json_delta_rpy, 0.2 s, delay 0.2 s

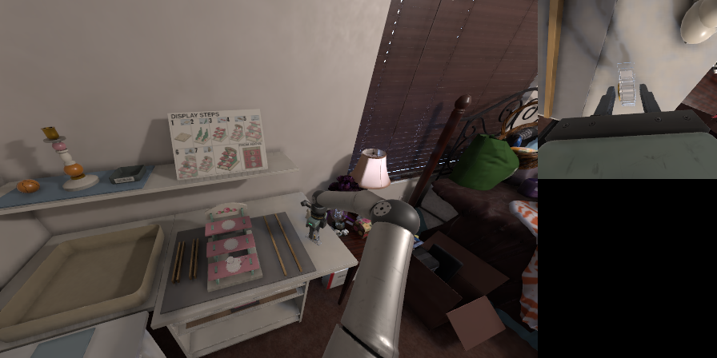R 573 -278 44, 0 0 -100, 49 -87 0, 43. Camera 19 124 746, 83 -24 -51, -28 -96 0

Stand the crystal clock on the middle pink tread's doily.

{"arm": {"position": {"x": 0.1, "y": 0.0, "z": 0.0}, "rotation": {"roll": 0.1, "pitch": 0.2, "yaw": 0.0}}}
